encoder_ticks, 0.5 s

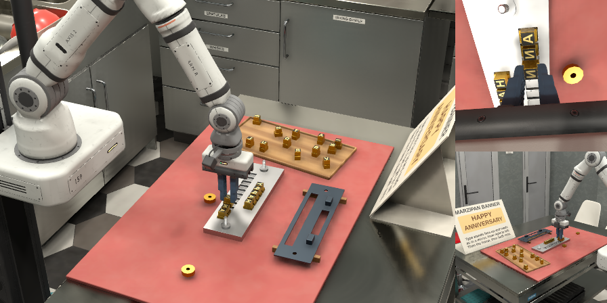R joints -7 35 117 0 29 -85, 527 57 935, 0 0 -100, -100 -4 0, 15. Torso joints 587. Base. Camera 1153 -1273 1982, -36 77 -53, 91 41 -2
1968,2443,3374,2044,2375,1082,15,587,0,0,2048

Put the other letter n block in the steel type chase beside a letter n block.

1968,2449,3372,2044,2369,1083,10,587,0,0,2048
